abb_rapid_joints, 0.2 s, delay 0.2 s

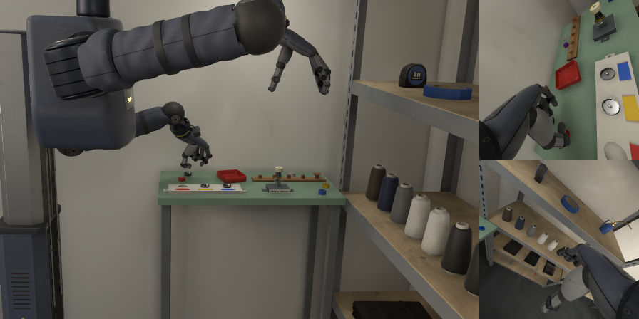R joints 105 17 -80 103 -110 97 -97, 508 14 380, 0 0 -100, 100 0 0, 96, tips 15 -12 123, 21 106 124, 4 106 125, -13 107 122, -28 104 102. L joints -36 18 36 134 11 -78 24, 264 491 49, -11 13 -99, -77 -64 0, 22, tips 16 -21 107, 17 -73 108, 6 -43 74, -10 -40 66, -22 -40 59. Torso joints 787. Base. Camera 300 -1188 511, 6 97 -25, 100 -6 4
T_ROB_R: MoveAbsJ [105.0,17.4,-80.2,103.5,-109.8,97.4,-97.0], vmax, fine, tool0;
T_ROB_R: g_MoveTo 96.0;
T_ROB_R: Set_thumb [14.9,-12.0,123.1];
T_ROB_R: Set_index [21.1,105.6,124.2];
T_ROB_R: Set_middle [3.9,106.3,125.3];
T_ROB_R: Set_ring [-12.5,106.7,121.6];
T_ROB_R: Set_little [-28.1,104.4,102.2];
T_ROB_L: MoveAbsJ [-35.6,18.4,35.9,133.6,10.8,-78.1,24.1], vmax, fine, tool0;
T_ROB_L: g_MoveTo 22.2;
T_ROB_L: Set_thumb [16.4,-21.0,106.6];
T_ROB_L: Set_index [16.6,-72.9,108.0];
T_ROB_L: Set_middle [6.2,-43.4,74.3];
T_ROB_L: Set_ring [-9.5,-40.1,66.3];
T_ROB_L: Set_little [-21.8,-39.6,59.0];
Set_torso [787.1];
Set_base [0.0,0.0,0.0];

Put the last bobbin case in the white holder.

T_ROB_R: MoveAbsJ [105.0,17.5,-80.2,103.6,-109.8,97.4,-97.0], vmax, fine, tool0;
T_ROB_L: MoveAbsJ [-37.6,20.2,45.0,125.4,16.6,-73.1,23.2], vmax, fine, tool0;
T_ROB_L: Set_thumb [16.4,-21.1,106.6];
T_ROB_L: Set_middle [6.3,-43.4,73.8];
T_ROB_L: Set_ring [-9.5,-40.1,66.4];
T_ROB_L: Set_little [-20.8,-38.6,60.0];
Set_base [0.1,0.0,0.0];
